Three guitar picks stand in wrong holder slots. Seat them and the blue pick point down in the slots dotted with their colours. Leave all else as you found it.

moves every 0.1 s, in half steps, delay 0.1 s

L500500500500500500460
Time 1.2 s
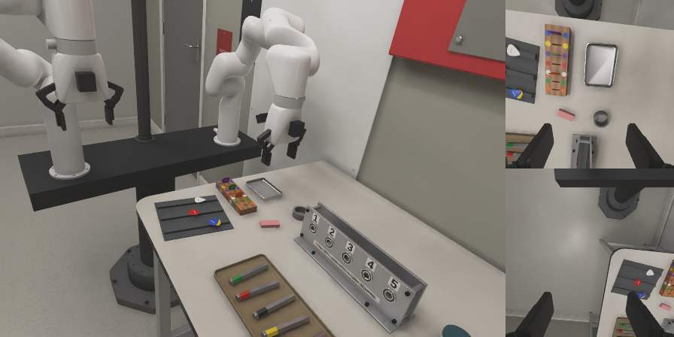C528 R412570421500600500579500562089e315523463 L528593450500600500579500562089e509521554

L493504499500490500460
L484508499500474500460
L477512498500464500460
L477512498500460500460
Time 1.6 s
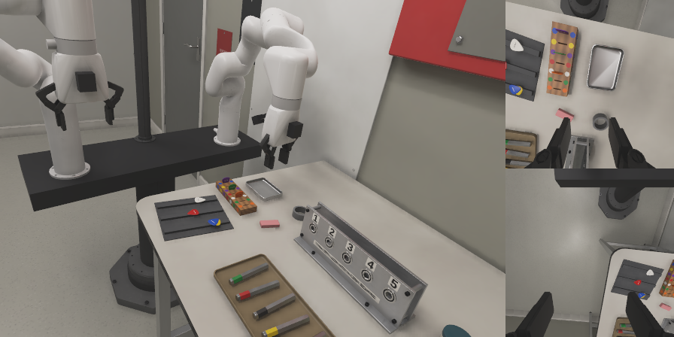C528 R411570421500600500579500562089e315523463 L525594449500600500568500573031e507521554

L477514498500460500500
L474514497500458500500
L474512497500460500500
L475514498500460500500
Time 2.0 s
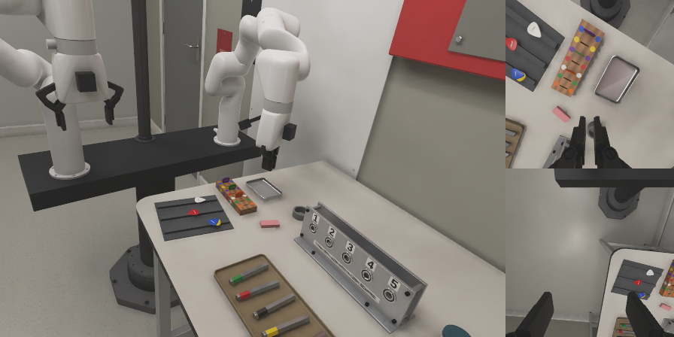C528 R411570421500600500579500562089e315523463 L520597449500600500544500590011e505520553

L478514499500460500500
L476512496500460500500
L477512498500460500500
L477514498500460500500
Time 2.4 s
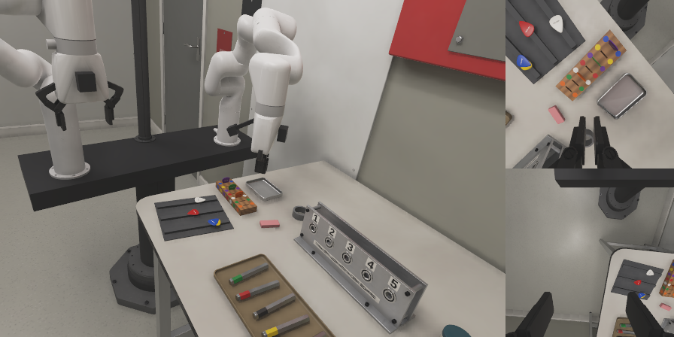C528 R411570421500600500579500562089e315523463 L515600448500600500516500599011e503520553

L475512498499460498500
L474512497499460498500
L475514498500460500500
L479514497500460500500
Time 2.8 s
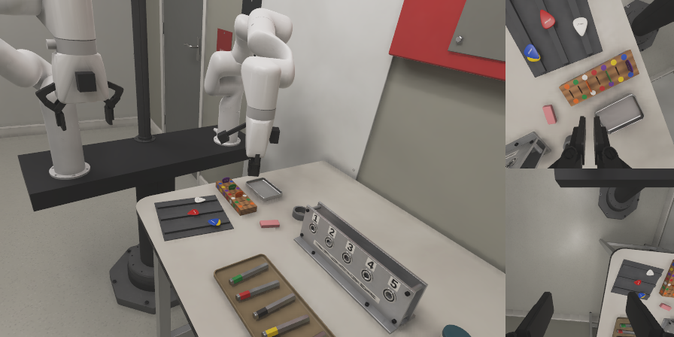C528 R412570421500600500579500562089e315523463 L510603448500600500487500599011e501520552

L477514498500460500500
L479514497500460500500
L481516498500462500500
L481516498500464500500
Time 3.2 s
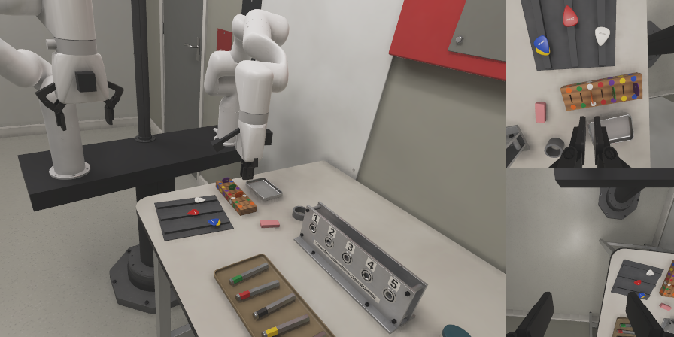C528 R412570421500600500579500562089e315523463 L506605447500600500459500591011e499520551

L482530499500474500500
L488544499
L494542501500498500500
L498522501
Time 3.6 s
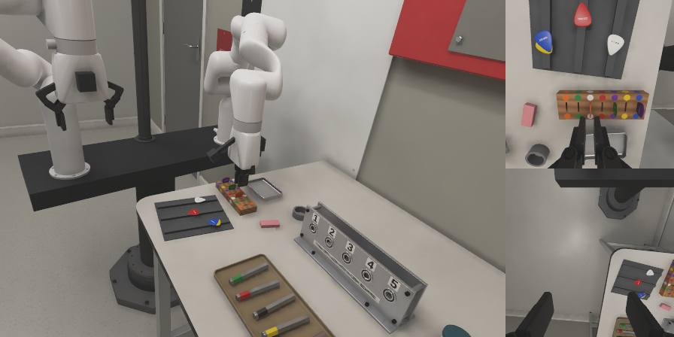C528 R412570421500600500579500562089e315523463 L503613447500600501449499586011e498521549

hold
hold
hold
L501510502
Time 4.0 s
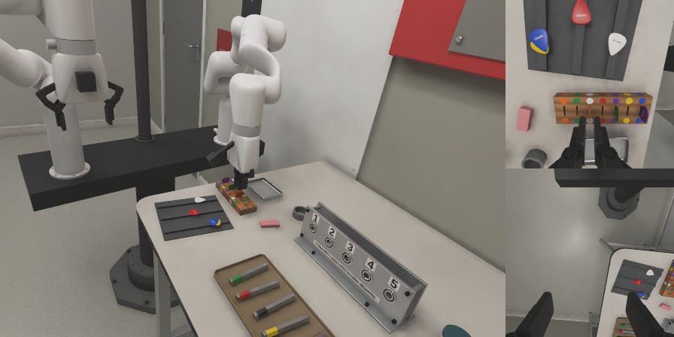C528 R411570421500600500579500562089e315523463 L503614447500600500449500586011e498521549

L501520502
L501526502
L502522499
L500518500
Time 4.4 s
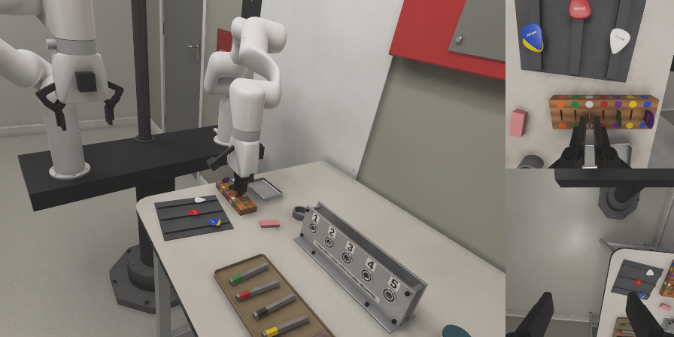C528 R411570421500600500579500562089e315523463 L503618447500600500449500586011e499522548

L500520500
L500512500
hold
hold
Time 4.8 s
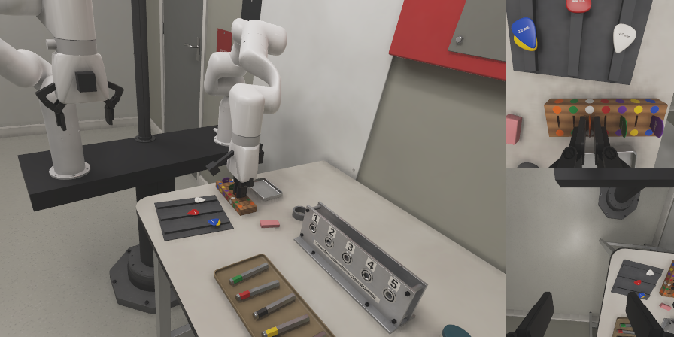C528 R411570421500600500579500562089e315523463 L503620447500600500449500586011e499523548

L500500500
hold
L500500500500500500489
hold
hold
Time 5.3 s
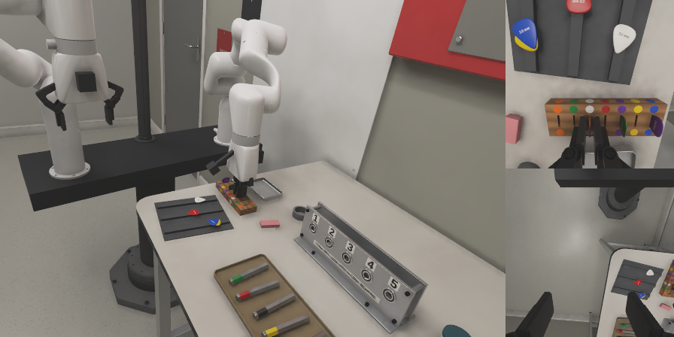C528 R411570421500600500579500562089e315523463 L503620447500600500449500586002e499523548

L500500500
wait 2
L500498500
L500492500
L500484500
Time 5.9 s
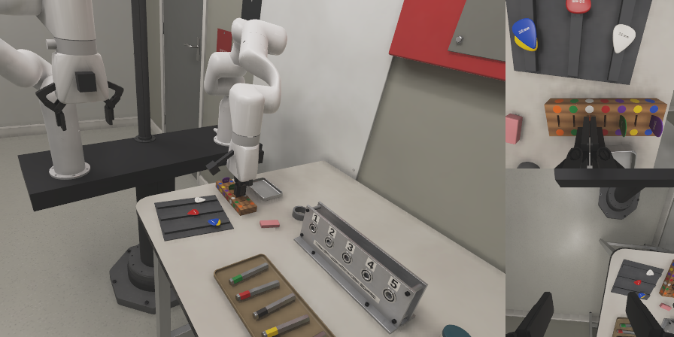C528 R412570421500600500579500562089e315523463 L503620447500600500449500586001e499523548

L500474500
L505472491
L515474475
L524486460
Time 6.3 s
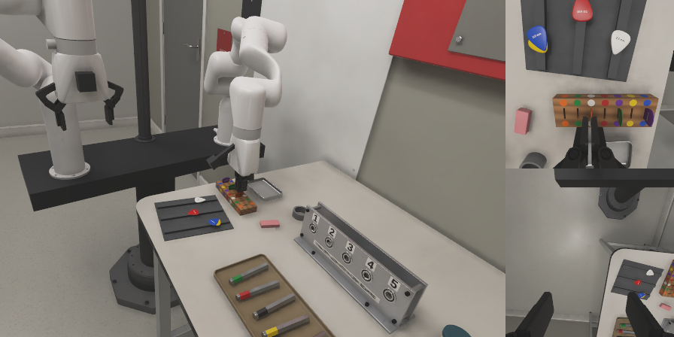C528 R411570421500600500579500562089e315523463 L504614445500600500449500586003e499523548

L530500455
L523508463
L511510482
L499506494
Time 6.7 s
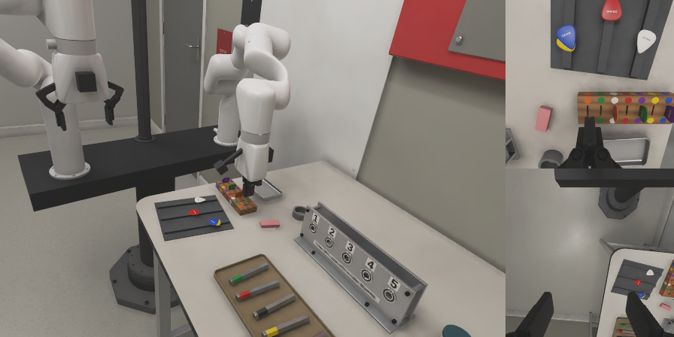C528 R412570421500600500579500562089e315523463 L509615438500600501449499586000e501529542

L499502498
hold
L499500503500500500510
L486496522
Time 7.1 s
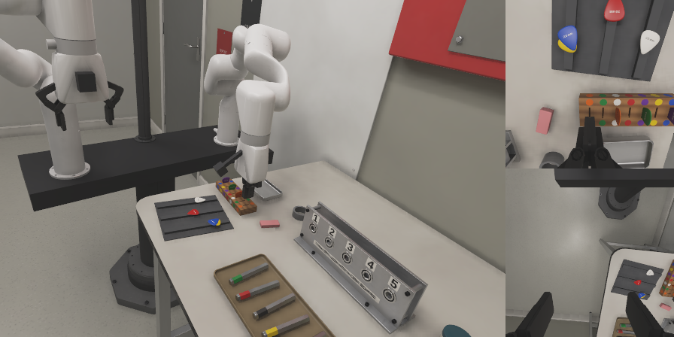C528 R411570421500600500579500562089e315523463 L509615438500600500449500586001e501529542

L472494544
L469496547
L477504537
L492506521
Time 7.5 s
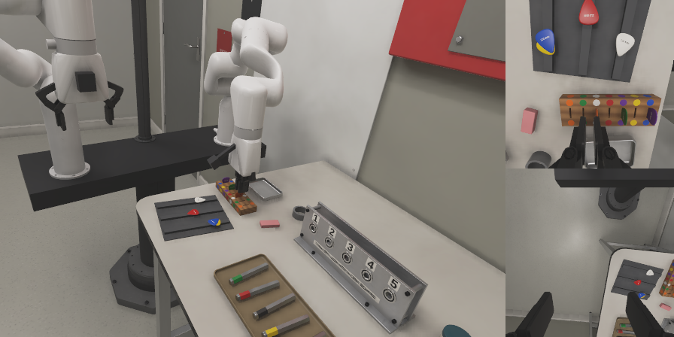C528 R411570421500600500579500562089e315523463 L503615446500600500449500586010e499522548

hold
hold
hold
L500510500
L500520500
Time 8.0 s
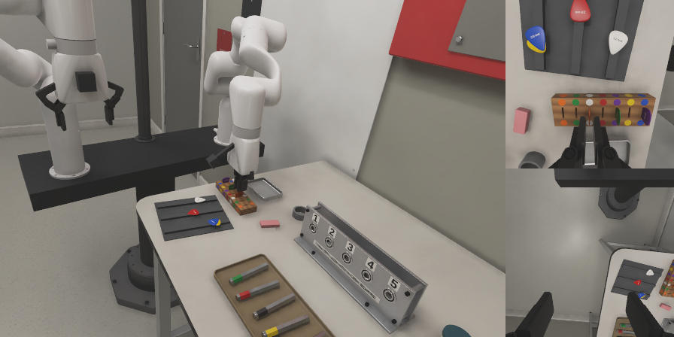C528 R412570421500600500579500562089e315523463 L503615447500600500449500586010e499522549

L500528500
L500522500
L500514500
hold
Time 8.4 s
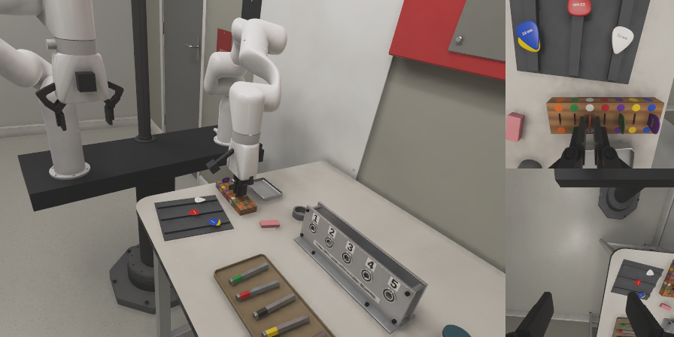C528 R411570421500600500579500562089e315523463 L503620447500600501449499586010e499523548

hold
hold
L500498500500500500490
hold
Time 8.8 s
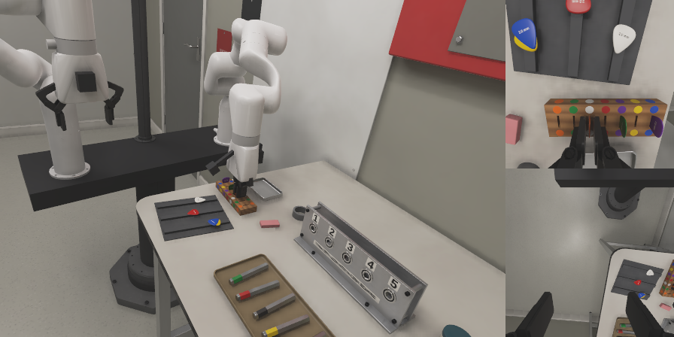C528 R411570421500600500579500562089e315523463 L503620447500600500449500586006e499523548

hold
hold
L500498500
L500494500
L500484500
